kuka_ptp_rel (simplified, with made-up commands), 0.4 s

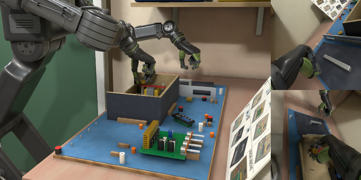R joints 69 28 -96 119 34 -65 62, 386 23 91, 0 0 -100, 77 64 0, 16, tips 15 31 124, 24 63 125, 6 62 125, -10 42 56, -22 42 51. L joints 34 37 -26 81 66 -59 -29, 582 240 86, 13 -12 -98, -75 63 -18, 11, tips 18 -28 106, 18 -66 108, 6 -43 74, -10 -40 66, -22 -39 60. Torso joints 444. Base. Camera 500 -1087 390, -12 95 -29, 99 12 -1

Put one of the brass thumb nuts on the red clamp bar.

R: PTP_REL {A1 -6.75, A2 -11.18, A3 4.63, A4 -2.69, A5 -7.55, A6 -30.89, A7 29.69}
R: GRIP(2.3)
R: SET_thumb({thumb_x -1.9, thumb_y -12.3, thumb_z 4.6})
R: SET_index({index_x 1.0, index_y 7.0, index_z 2.1})
R: SET_middle({middle_x -0.2, middle_y 6.7, middle_z 2.8})
L: PTP_REL {A1 0.09, A2 0.00, A3 -0.01, A4 0.03, A5 -0.02, A6 -0.10, A7 0.09}
L: GRIP(11.4)
SET_torso({t1 -0.9})
